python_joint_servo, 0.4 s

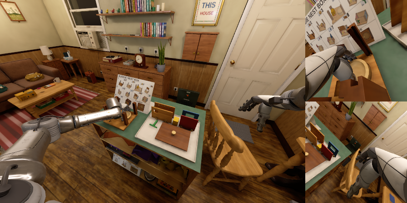R joints 40 83 -16 117 -106 82 -139, 535 -343 345, 0 0 -100, 100 0 0, 104, tips 9 -10 133, 25 112 135, 7 113 135, -11 113 131. L joints 42 58 -61 89 39 -47 54, 722 371 41, 0 -1 -100, -100 0 0, 100, tips 9 11 133, 25 -104 135, 7 -107 135, -11 -103 131. Torso joints 786. Base. Head 11 37. Camera 141 17 678, 78 16 -61, 20 -98 0
right.servo_j([0.692, 1.448, -0.272, 2.050, -1.851, 1.438, -2.427])
right.gripper.move(0.104)
right.move_thumb(0.009, -0.010, 0.133)
right.move_index(0.025, 0.112, 0.135)
right.move_middle(0.007, 0.113, 0.135)
right.move_ring(-0.011, 0.113, 0.131)
left.servo_j([0.741, 1.015, -1.059, 1.560, 0.679, -0.815, 0.948])
left.gripper.move(0.100)
left.move_thumb(0.009, 0.011, 0.133)
left.move_index(0.025, -0.104, 0.135)
left.move_middle(0.007, -0.107, 0.135)
left.move_ring(-0.011, -0.103, 0.131)
torso.move(0.786)
base.move(0.000, 0.000, 0.000)
head.move(0.199, 0.649)

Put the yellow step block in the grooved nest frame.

left.servo_j([0.803, 1.096, -1.023, 1.673, 0.774, -0.915, 0.931])
left.gripper.move(0.104)
left.move_index(0.025, -0.112, 0.135)
left.move_middle(0.007, -0.113, 0.135)
left.move_ring(-0.011, -0.113, 0.131)
head.move(0.197, 0.651)
